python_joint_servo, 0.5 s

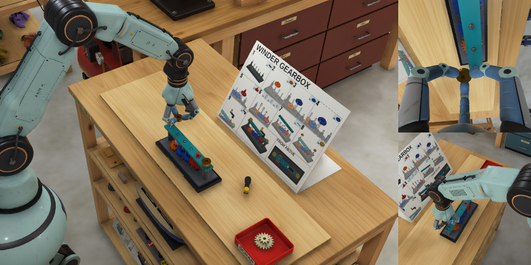R joints 10 25 99 2 49 -143, 487 -81 112, 0 1 -100, -68 74 0, 22, tips 0 -20 131, 16 9 131, -16 9 131. Torso joints 279. Base. Camera -289 -1022 1222, 49 53 -69, 75 -66 2
arm.servo_j([0.166, 0.430, 1.723, 0.036, 0.857, -2.500])
arm.gripper.move(0.022)
arm.move_thumb(0.000, -0.020, 0.131)
arm.move_index(0.016, 0.009, 0.131)
arm.move_middle(-0.016, 0.009, 0.131)
torso.move(0.279)
base.move(0.000, 0.000, 0.000)

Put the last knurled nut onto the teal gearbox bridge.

arm.servo_j([0.160, 0.383, 1.809, 0.031, 0.824, -2.939])
arm.gripper.move(0.007)
arm.move_thumb(0.000, -0.014, 0.129)
arm.move_index(0.008, 0.004, 0.126)
arm.move_middle(-0.007, 0.004, 0.125)
